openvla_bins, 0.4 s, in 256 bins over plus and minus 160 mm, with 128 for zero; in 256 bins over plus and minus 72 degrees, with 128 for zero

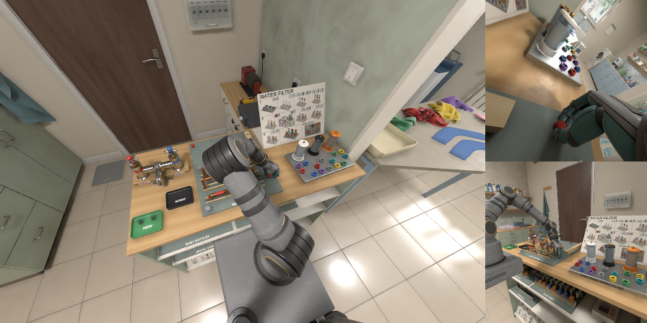R 138 66 810, 0 63 78, 98 15 -12, 13, tips 13 25 105, 18 50 105, 3 50 105. Base. Head -19 51. Camera 1546, 0 -63 -78

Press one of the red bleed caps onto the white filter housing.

132 115 118 128 124 123 0 128 128 128 128 128 128 128 128 128 128 128 128 128 128
